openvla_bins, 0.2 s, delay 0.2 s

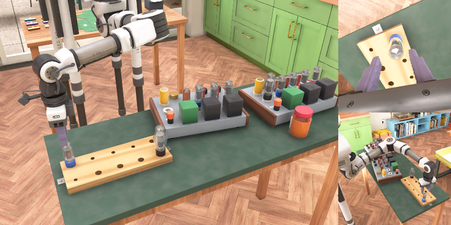R -316 72 985, 1 84 54, -27 -52 81, 48. Base. Camera 729, -1 -84 -54

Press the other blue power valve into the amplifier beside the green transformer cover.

129 141 138 128 129 127 111 128 128 128
